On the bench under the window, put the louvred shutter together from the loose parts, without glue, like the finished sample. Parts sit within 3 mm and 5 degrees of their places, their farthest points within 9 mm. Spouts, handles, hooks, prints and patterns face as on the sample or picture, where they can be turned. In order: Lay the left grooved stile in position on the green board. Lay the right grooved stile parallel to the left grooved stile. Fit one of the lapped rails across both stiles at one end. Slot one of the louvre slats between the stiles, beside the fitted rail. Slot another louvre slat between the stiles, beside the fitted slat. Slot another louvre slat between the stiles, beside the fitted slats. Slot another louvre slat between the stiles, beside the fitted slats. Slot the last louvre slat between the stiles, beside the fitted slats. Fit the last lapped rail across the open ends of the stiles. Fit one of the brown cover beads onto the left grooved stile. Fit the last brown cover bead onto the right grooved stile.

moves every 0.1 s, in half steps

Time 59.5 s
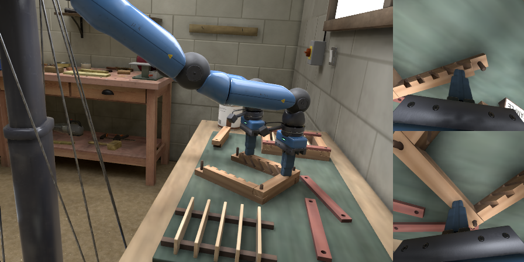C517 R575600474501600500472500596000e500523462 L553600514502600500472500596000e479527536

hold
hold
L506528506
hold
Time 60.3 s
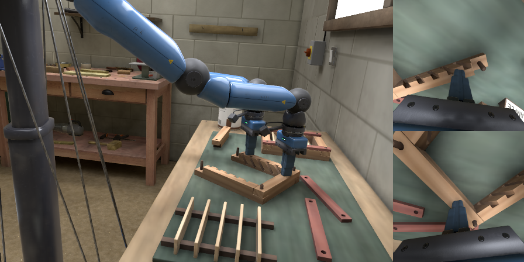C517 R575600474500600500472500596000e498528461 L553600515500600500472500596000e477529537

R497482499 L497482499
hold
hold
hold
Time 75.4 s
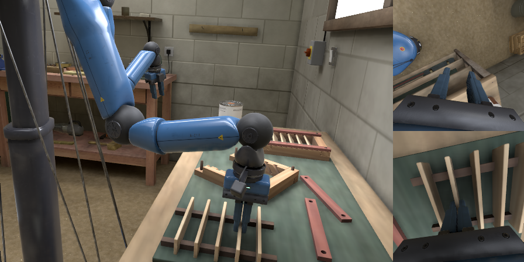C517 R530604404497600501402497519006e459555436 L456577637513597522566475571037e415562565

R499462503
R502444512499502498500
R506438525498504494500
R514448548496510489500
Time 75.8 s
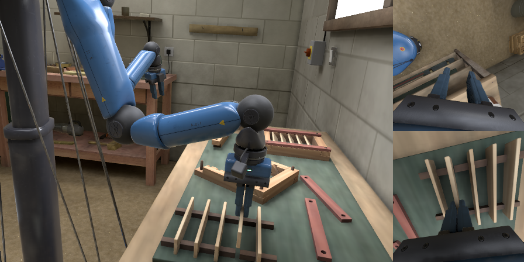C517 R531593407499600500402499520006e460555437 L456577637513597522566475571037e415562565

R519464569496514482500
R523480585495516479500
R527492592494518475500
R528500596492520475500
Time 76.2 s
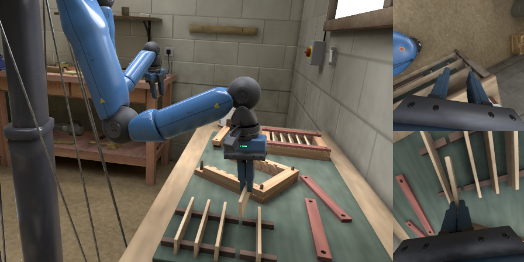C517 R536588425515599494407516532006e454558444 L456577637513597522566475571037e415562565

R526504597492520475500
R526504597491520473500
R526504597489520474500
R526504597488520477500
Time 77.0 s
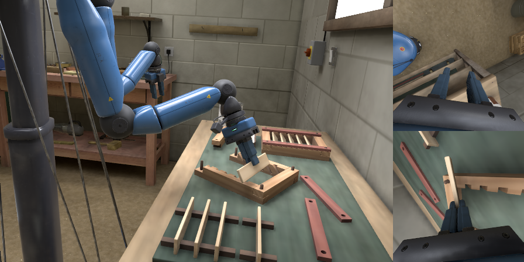C517 R548590468543584467432554550006e450559459 L456577637513597522566475571037e415562565

R521512573488516483500
R517518551492510488500
R513520527496506493500
R508512510
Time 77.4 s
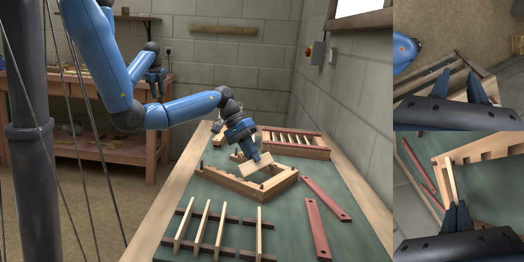C517 R552594480548577457443564551006e455556466 L456577637513597522566475571037e415562565

hold
R499500498500500500500
hold
hold
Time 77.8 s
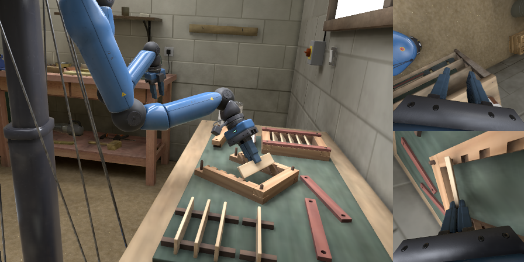C517 R552594480548577457443564551006e455556466 L456577637513597522566475571037e415562565

R500500500500502500500
R504502499
R507508496
R510514492
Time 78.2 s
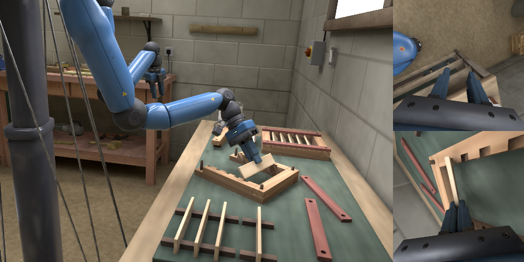C517 R553595479547577457444564552006e456556466 L456577637513597522566475571037e415562565

R509516490
R509516490
R511518490
R511518490
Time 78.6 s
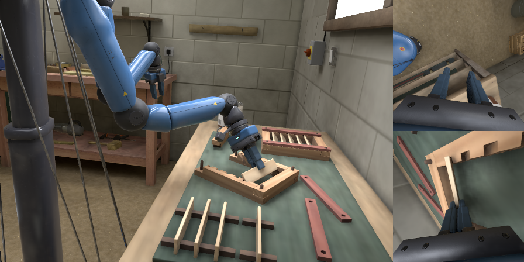C517 R556599477548577457444564552006e457556466 L456577637513597522566475571037e415562565

R509518489
R509516490
R509516490
R509514490
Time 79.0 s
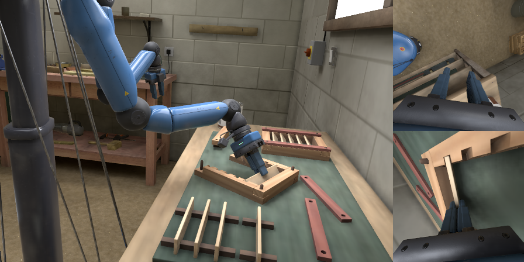C517 R558603475548577457444564552006e458555465 L456577637513597522566475571037e415562565

R504508494
R502502499
hold
hold
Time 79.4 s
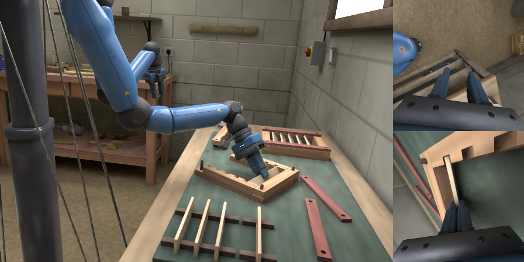C517 R559604474548576457444564552006e459555465 L456577637513597522566475571037e415562565

R500502500500500500510
R500502500500500500507
hold
hold
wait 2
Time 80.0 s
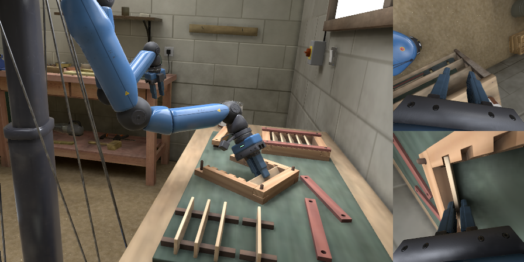C517 R559604474548577457444564552013e459555465 L456577637513597522566475571037e415562565

R500498500
hold
hold
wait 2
R491482510
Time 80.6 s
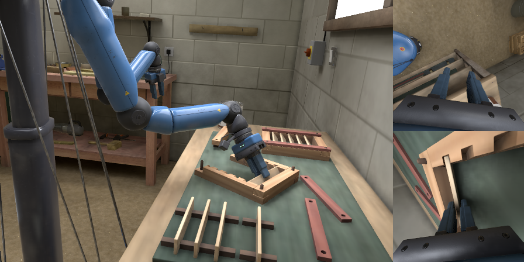C517 R558604474547577457444564552013e459555465 L456577637513597522566475571037e415562565

R481462513501500502500
R484450495504496505500
R487446468507492508500
R485462437511488513500
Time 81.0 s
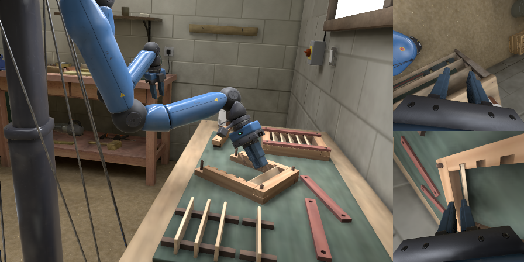C517 R555593471546580462438559552013e456556463 L456577637513597522566475571037e415562565

R484484415513482519512
R482498403516480522500
R481504399517478524500
R479504400515478525500
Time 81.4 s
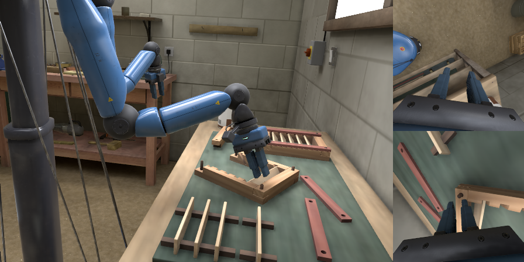C517 R551592449536591479422541546023e453558454 L456577637513597522566475571037e415562565

R479502400512478523500
R478502398511478526500
R478504398511478526500
R478502398509480527500
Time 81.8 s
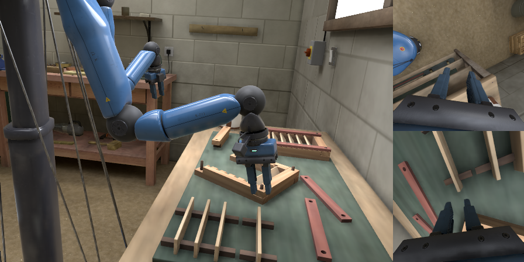C517 R546593427520598493409521535025e457557446 L456577637513597522566475571037e415562565

R477502400507480527500
R479504406506480525500
R482504415506482523500
R484504436504486518500
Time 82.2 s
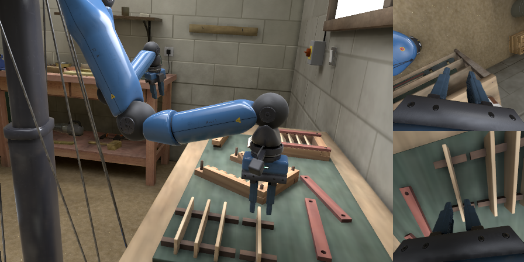C517 R541594407502600500402502522025e466552436 L456577637513597522566475571037e415562565

R489506455502492512500
R494504477500496506500
hold
hold
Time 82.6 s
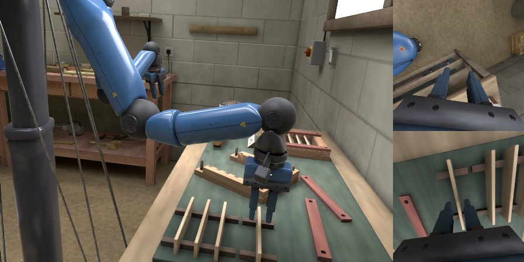C517 R540595402498600501402497519025e469550432 L456577637513597522566475571037e415562565

hold
hold
hold
R503516503
R504532505499498498500
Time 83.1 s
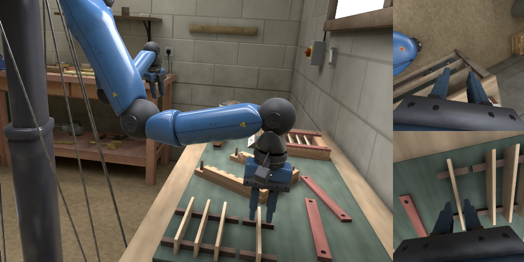C517 R541596403498600500402498519025e469550433 L456577637513597522566475571037e415562565

R502536506
R501532502500500500474
R500524500
R500514500
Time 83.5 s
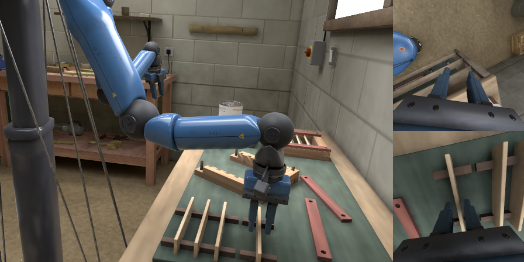C517 R541603403498600500402498518025e468551433 L456577637513597522566475571037e415562565

R500506500
hold
hold
hold
hold
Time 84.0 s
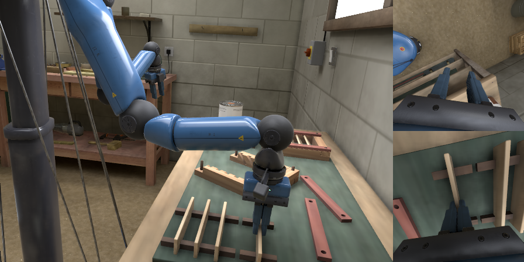C517 R541604403498600500402498518006e468551433 L456577637513597522566475571037e415562565

R498482501
R499460503499500498500
R499444511499502496500
R500440525499504496500
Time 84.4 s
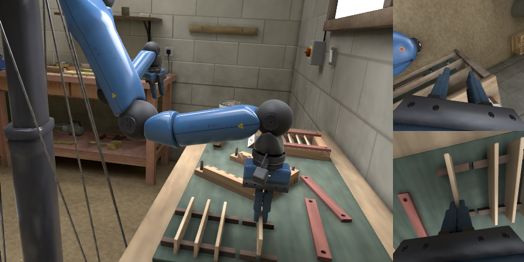C517 R541595405500600499402500520006e468551434 L457577637513597522566475571037e415562565

R502448548499508490500
R503460566497512484500
R504476581496516482500
R506486591495518480500
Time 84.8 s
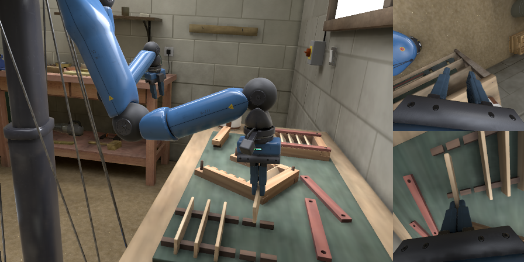C517 R542587421512599496405513529006e462554440 L456577637513597522566475571037e415562565

R505494595492518477500
R506498597492518477500
R503500596492518477500
R503500596490518478500
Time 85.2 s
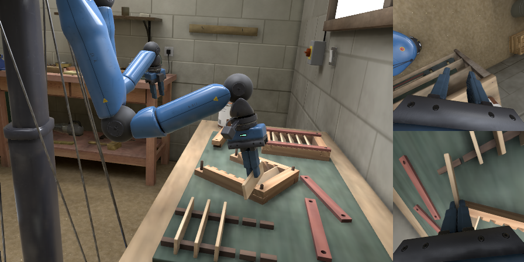C517 R543587442528595486414531541006e453559449 L456577637513597522566475571037e415562565

R505500595490516478500
R505500595491516480500
R503500596489518480500
R502500594487518481500
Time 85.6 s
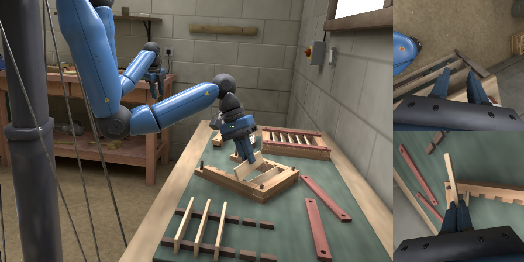C517 R544587464540588473426548548006e448560456 L456577637513597522566475571037e415562565

R504502592487518481500
R504506587489518480500
R507516576488516483500
R509524563489512487500
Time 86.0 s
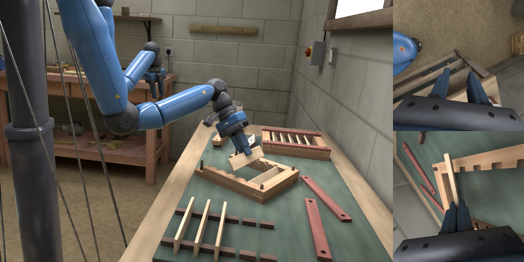C517 R545590482547578459440562551006e450558464 L456577637513597522566475571037e415562565

R509530539495508491500
R509530514499504496500
R505518503
R501506497500500500500
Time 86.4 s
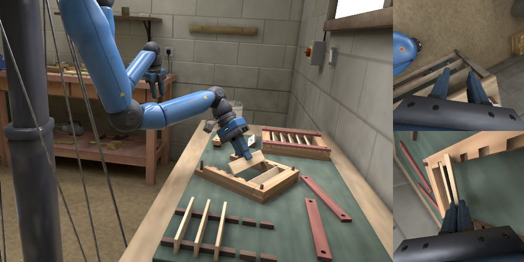C517 R547595486548576457444564552006e452557467 L457577637513597522566475571037e415562565

R499500498
hold
hold
hold
hold
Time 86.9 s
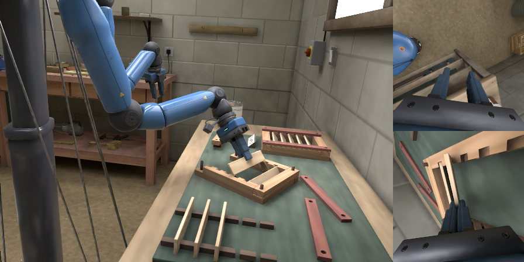C517 R546595486548576456443565551006e452557467 L456577637513597522566475571037e415562565

R500498500
hold
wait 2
R503500503
R507502502
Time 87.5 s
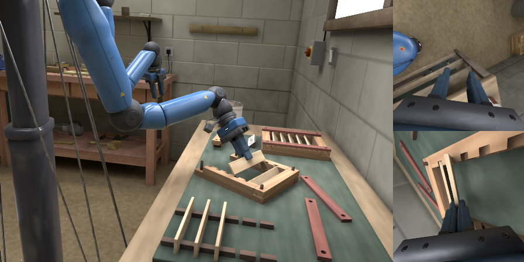C517 R547595486548576457444565551006e453557467 L456577637513597522566475571037e415562565

R508508497
R508514493
R511516490
R511516490
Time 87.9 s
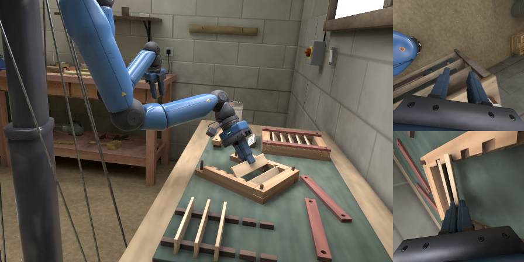C517 R549598484548576456443565551006e454556467 L456577637513597522566475571037e415562565

R511516490
R509518490
R509518490
R511516488
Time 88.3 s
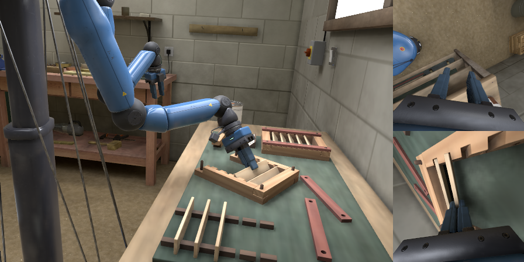C517 R552602482548576456444565551006e455556467 L456577637513597522566475571037e415562565

R511516490
R508514493
R505508496
hold
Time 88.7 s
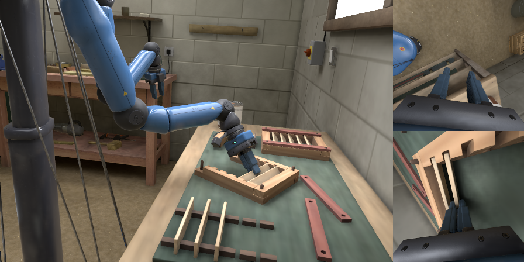C517 R553604481548576456444565551006e456556467 L456577637513597522566475571037e415562565

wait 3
R499500498
R499502498
hold
hold
R499502498500500500510
R499502498500500500507
hold
hold
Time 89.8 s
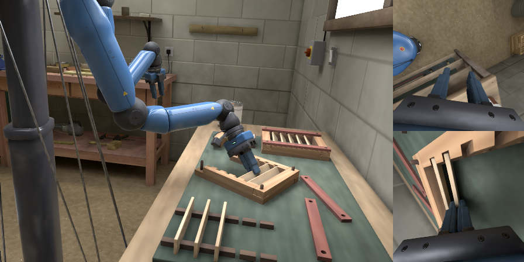C517 R553604481548576456444565551006e456556467 L456577637513597522566475571037e415562565

hold
R502498499
hold
hold
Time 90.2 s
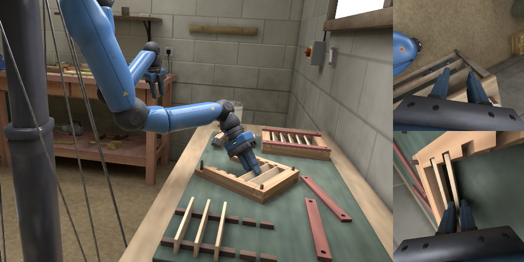C517 R553604481548576456444565551013e456556467 L456577637513597522566475571037e415562565

hold
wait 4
R490486508
R484470514
R486450513
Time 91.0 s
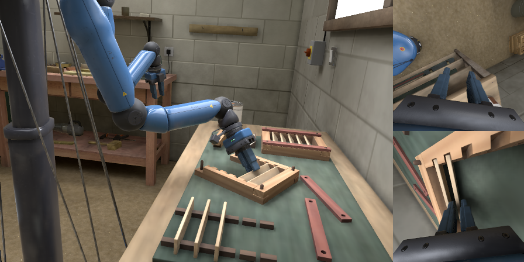C517 R552601482548576456444565551013e455556467 L457577637513597522566475571037e415562565

R492438509
R497444503
R500458500
R502478499
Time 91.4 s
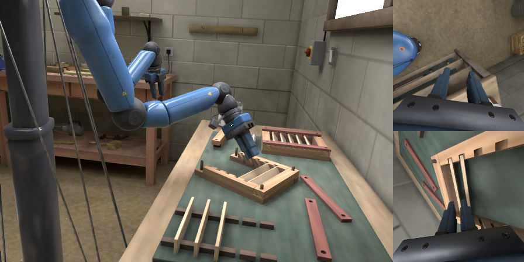C517 R550589483548576457444565551013e455556467 L456577637513597522566475571037e415562565

hold
hold
hold
B500500501
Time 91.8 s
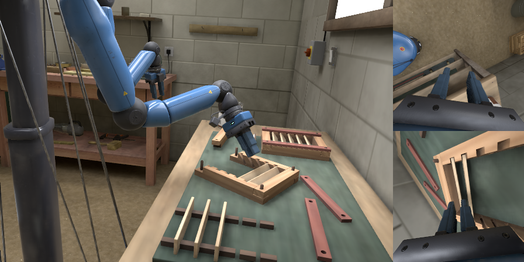C517 R551589483548576456444565551013e455556467 L456577637513597522566475571037e415562565

B501501508
B502503520
B503505534
L499502504 B504507546
